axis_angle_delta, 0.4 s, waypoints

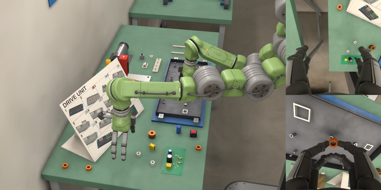R 502 -196 68, 13 5 -99, -35 94 0, 17, tips 19 -16 147, 18 17 146, -18 6 144, -18 -7 144. L 665 398 220, 0 0 -100, 0 -100 0, 126, tips 18 74 147, 18 -74 147, -18 -74 147, -18 74 147. Base. Camera 356 1403 1246, 18 -77 -61, -98 -21 -2

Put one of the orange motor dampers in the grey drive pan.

right position: -0.4 -0.8 -0.8; rotation: -0.14 -0.66 -0.74 0.5; gripper: 0.3; thumb: 0.0 0.4 -0.1; index: 0.0 -0.7 -0.2; middle: 0.0 0.2 0.1; ring: 0.0 -0.2 0.1
left position: 0.0 0.0 0.0
base: 0.0 0.0 0.0
